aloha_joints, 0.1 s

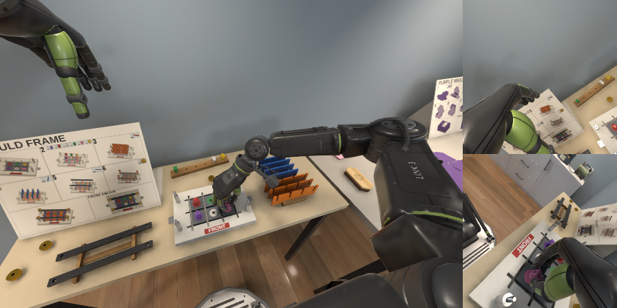R joints 90 48 -105 111 112 -48 -49, 379 -96 54, 0 -1 -100, -16 99 -1, 12, tips 15 32 124, 24 58 126, 6 59 125, -10 43 56, -22 41 51. L joints 125 36 -77 100 90 -102 64, 443 127 424, 0 0 -100, -100 0 0, 96, tips 15 12 123, 21 -106 124, 4 -106 125, -13 -107 122, -28 -104 102. Torso joints 348. Base. Camera 102 -25 543, 70 -22 -68, -29 -96 0
[2.177, 0.627, -1.336, 1.737, 1.574, -1.785, 1.108, 1.00, 0.015, 0.012, 0.123, 0.021, -0.106, 0.124, 0.004, -0.106, 0.125, -0.013, -0.107, 0.122, -0.028, -0.104, 0.102, 1.579, 0.836, -1.833, 1.945, 1.956, -0.845, -0.849, 0.12, 0.015, 0.032, 0.124, 0.024, 0.058, 0.126, 0.006, 0.059, 0.125, -0.010, 0.043, 0.056, -0.022, 0.041, 0.051, 0.348, 0.000, 0.000, 0.000]

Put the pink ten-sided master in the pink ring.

[2.177, 0.626, -1.336, 1.737, 1.574, -1.785, 1.108, 1.00, 0.015, 0.012, 0.123, 0.021, -0.106, 0.124, 0.004, -0.106, 0.125, -0.013, -0.107, 0.122, -0.028, -0.104, 0.102, 1.574, 0.835, -1.835, 1.943, 1.953, -0.842, -0.851, 0.00, 0.016, 0.038, 0.122, 0.023, 0.054, 0.124, 0.006, 0.056, 0.124, -0.010, 0.043, 0.056, -0.021, 0.041, 0.051, 0.348, 0.000, 0.000, 0.000]
